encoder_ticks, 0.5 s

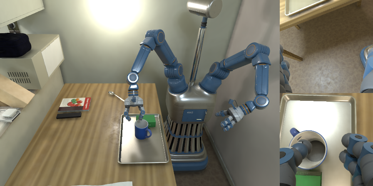R joints 33 13 -9 106 43 27 9, 469 -475 148, 65 6 -76, 2 -100 -6, 42, tips 0 -33 120, 15 31 121, -15 32 121. L joints -5 37 -8 99 48 58 -49, 494 19 139, -2 -81 -58, -96 18 -22, 115, tips 0 72 116, 15 -71 117, -15 -71 117. Torso joints 37. Camera 1251 -489 833, -83 4 -56, 4 100 2
2425,2196,1942,3256,2536,2355,2147,42,0,-33,120,15,31,121,-15,32,121,1987,2464,1961,3173,2593,2707,1489,115,0,72,116,15,-71,117,-15,-71,117,37

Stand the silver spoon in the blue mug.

2425,2196,1943,3256,2537,2355,2147,115,0,-72,116,15,70,118,-15,71,118,1987,2464,1960,3173,2593,2707,1489,115,0,72,116,15,-71,117,-15,-71,117,37
